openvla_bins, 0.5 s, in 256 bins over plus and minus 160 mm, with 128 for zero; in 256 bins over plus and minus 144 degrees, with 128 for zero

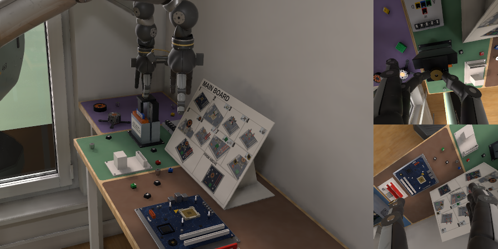R -17 -73 1322, -4 91 42, -2 -42 91, 126, tips 0 -75 145, 23 74 147, 0 74 147, -23 74 147. L -155 -121 1758, -5 91 42, 22 42 -88, 20, tips 0 21 145, 23 -84 143, 0 -17 146, -23 -80 145. Base. Camera 818, 4 -91 -42

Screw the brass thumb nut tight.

128 128 128 128 128 128 255 128 128 128 128 128 128 128 128 128 128 128 128 128 128 128 127 148 137 44 128 138 131 128 131 131 128 115 133 128 128 128 128 128 128
